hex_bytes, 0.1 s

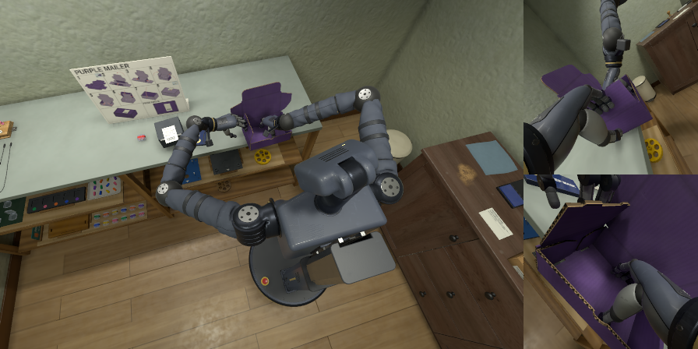R 51 994 724, -1 100 2, -59 -2 81, 94, tips 15 -7 124, 21 101 125, 4 102 125, -13 102 122, -28 101 104. L -88 918 672, 42 89 17, -83 46 -33, 44, tips 15 -17 124, 21 -76 125, 4 -76 124, -13 -77 122, -28 -79 109. Base. Camera 1810, 2 90 44, 100 -2 0

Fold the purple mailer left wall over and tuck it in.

8008008008008008002DC8008008008008008008008008008008008008008008008097CA826800800800898800800800800800800800800800800800800800800800800800800
